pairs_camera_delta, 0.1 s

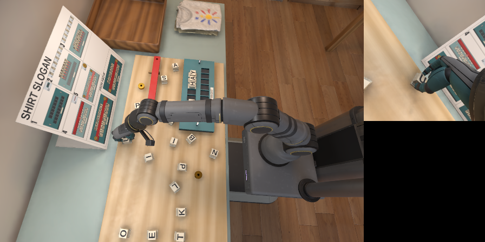R -211 69 718, -6 37 93, -98 13 -12, 12, tips 12 21 105, 13 55 106, 6 37 62. Base. Camera 739, 7 -37 -93

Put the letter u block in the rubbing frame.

position x=+0 y=-1 z=-4 grip=-12 thumb thumb_x=+1 thumb_y=+8 thumb_z=-2 index index_x=+1 index_y=-7 index_z=-2 middle middle_x=+0 middle_y=+0 middle_z=-2 | base forward=+0 left=+0 turn_left=+0.0
